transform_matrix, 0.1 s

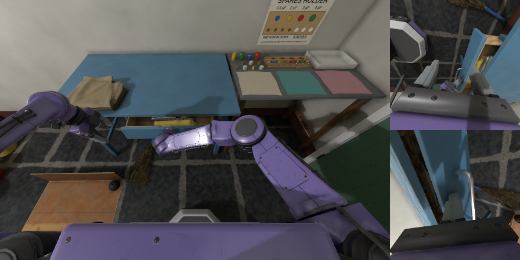R 556 128 753, 74 1 -67, -67 -1 -74, 0. L 458 374 903, 17 -26 -95, 98 0 18, 70. Base. Head 0 55. Camera 120 0 1402, 58 0 -82, 0 -100 0
right matrix: 0.016 -0.675 0.738 0.556 -1.000 -0.010 0.013 0.128 -0.001 -0.738 -0.675 0.753; gripper: 0.000
left matrix: 0.042 0.984 0.172 0.458 0.967 0.004 -0.255 0.374 -0.252 0.177 -0.951 0.903; gripper: 0.070
base: 0.000 0.000 0.000
head: 0.000 0.959

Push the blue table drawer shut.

right matrix: 0.007 -0.635 0.773 0.586 -1.000 -0.004 0.006 0.128 0.000 -0.773 -0.635 0.751
left matrix: 0.041 0.985 0.170 0.460 0.967 0.004 -0.256 0.374 -0.253 0.174 -0.952 0.902
